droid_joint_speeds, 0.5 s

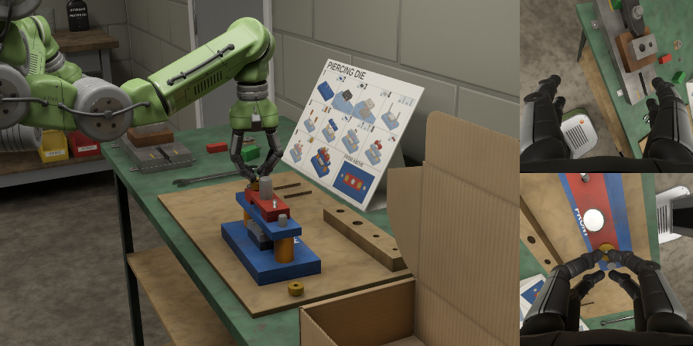R joints -8 -14 73 51 123 143 -31, 498 -138 158, 0 0 -100, -95 30 0, 5, tips 18 -12 147, 18 9 145, -18 10 147, -18 -10 147. L joints 71 0 -1 132 150 137 -132, 285 521 166, 45 21 -87, 86 -38 35, 126, tips 18 74 147, 18 -74 147, -18 -74 147, -18 74 147. Torso joints 816. Base. Camera 15 -1324 616, 36 87 -34, 92 -40 -4

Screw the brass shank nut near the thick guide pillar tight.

[0.05, 0.15, -0.19, 0.13, -0.15, 0.19, 1.41, 0.95, 0.000, 0.002, 0.001, 0.000, 0.004, 0.003, 0.000, 0.000, 0.000, 0.000, 0.000, 0.000, 0.00, 0.00, 0.00, 0.00, 0.00, 0.00, -0.01, 0.00, 0.000, 0.000, 0.000, 0.000, 0.000, 0.000, 0.000, 0.000, 0.000, 0.000, 0.000, 0.000, 0.000, 0.000, 0.000, 0.000]
